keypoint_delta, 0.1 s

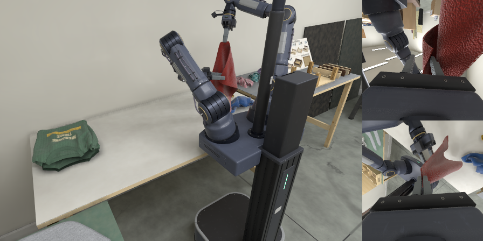R 237 259 1323, -17 88 -44, 33 47 82, 3. L 226 447 1268, 100 8 -4, 4 -1 100, 40. Base. Camera 1589, -1 50 87, 100 3 0

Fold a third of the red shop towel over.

R500500500501502503498497496 L504508499500499501501499501 B500500500
